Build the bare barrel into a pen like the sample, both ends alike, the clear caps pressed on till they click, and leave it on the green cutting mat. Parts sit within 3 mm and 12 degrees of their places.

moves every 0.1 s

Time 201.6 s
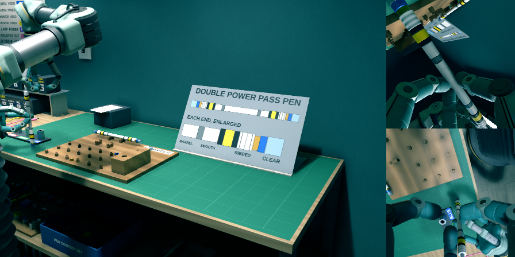C517 R378561541499600501402500480025t500479633i518510632m482510633e429510492 L356585555600499502498501600005t500516647i505494643m494494644e236551550

R526534478500476500500
R525534478500476499500
R525535479500476499500e527525484
R525535479500476499500e526525483
R525535479500477500500e525525482
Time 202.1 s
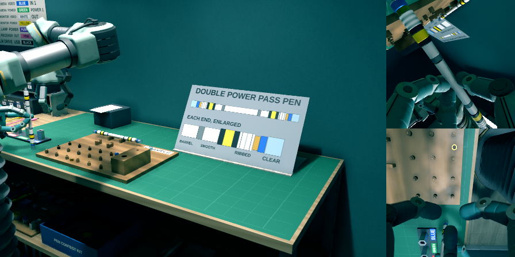C517 R388575532500600501415500448025t500479633i518510632m482510633e441519485 L356585555600499502498500600005t500516647i505494643m494494644e236551550

R525535479500477500500e524520480
R524535479500477500500
R523537480500476500500
R521539482500476500500
R518540485500478500500
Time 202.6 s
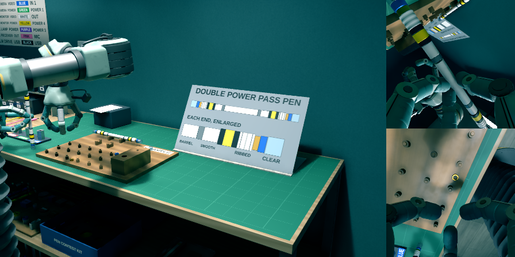C517 R398591524499600501437500422025t500479633i518510632m482510633e451527477 L356585555600499502498500600005t500516647i505494643m494494644e236551550

R515540487500480500500
R510534491500487499500
R506527494
R502516497500498500500
hold
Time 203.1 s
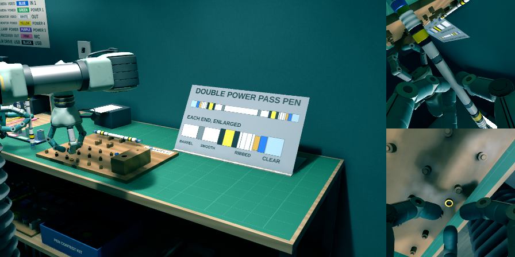C517 R402605521500600500452500412025t500479633i518510632m482510633e453535474 L356585555600499502498500600005t500516647i505494643m494494644e236551550

hold
hold
hold
R501504499500504500500t500502499i499499499m502499499
R502509499500507500500t500504498i496498498m505498498
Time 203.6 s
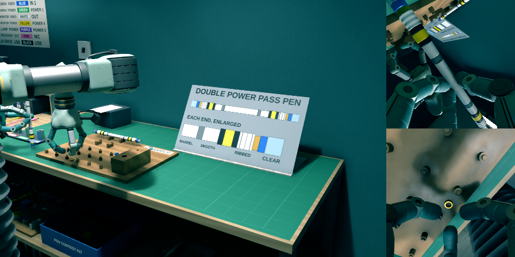C517 R402605521499600500451500413024t500480633i518510632m483510633e454536474 L356585555600499502498500600005t500516647i505494643m494494644e236551550

R502514499500507500500t500501499i499500500m501499499
R502515499t500503499i497498499m503498498
R501514499t500499501i501500501m498501501
R500511499i501500501
R500507499
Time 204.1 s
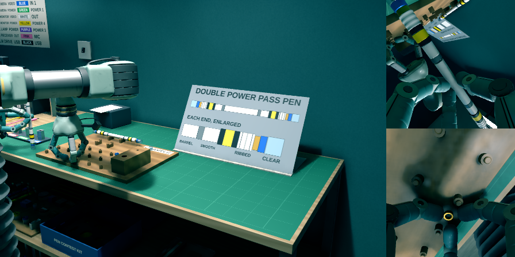C517 R402611521499600500446500416020t500482632i516509632m484509632e454540474 L356585555600499502498500600005t500516647i505494643m494494644e236551550

R500503499
hold
hold
Rt500504501i496498501m504498501
hold
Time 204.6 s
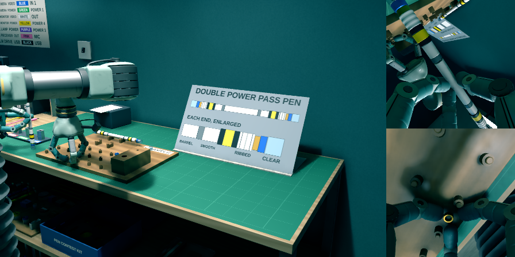C517 R402612521500600501446500416019t500483632i516509632m485509632e453540474 L356585555600499502498500600005t500516647i505494643m494494644e236551550

hold
Rt500504500i496498500m504497500
Rt500504500i495498500m504497500
Rt500505497i492496495m508495495
Rt500511492i485492488m515492488
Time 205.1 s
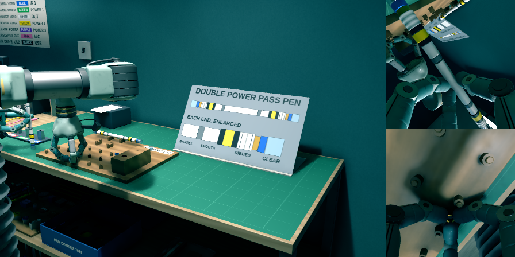C517 R402612521499600500446500416007t500488632i510506631m490506632e453540474 L356585555600499502498500600005t500516647i505494643m494494644e236551550

Ri487492490
Rt500508495i489494492m512493491
hold
Rt500507495i490494492
Ri490494493m511494492
Rt500506496i491494494m510494493
